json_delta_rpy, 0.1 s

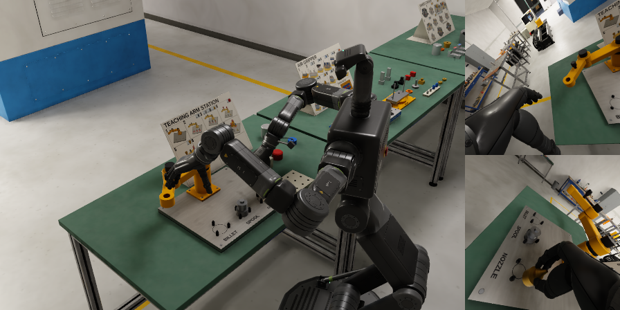R 363 -3 104, 0 0 -100, 53 85 0, 15, tips 15 29 124, 25 59 126, 5 59 126, -10 43 56, -22 42 51. L 402 479 383, 0 0 -100, -100 1 0, 96, tips 15 12 123, 21 -106 124, 4 -106 125, -13 -107 122, -28 -104 102. Base. Camera -205 1503 1234, 35 -77 -53, -92 -40 -3

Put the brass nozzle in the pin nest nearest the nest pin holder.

{"right": {"position": {"x": -4.9, "y": 4.6, "z": -1.5}, "rotation": {"roll": 0.0, "pitch": 0.1, "yaw": 0.6}, "grip": 0.01}, "left": {"position": {"x": -0.2, "y": 0.4, "z": -0.1}}}
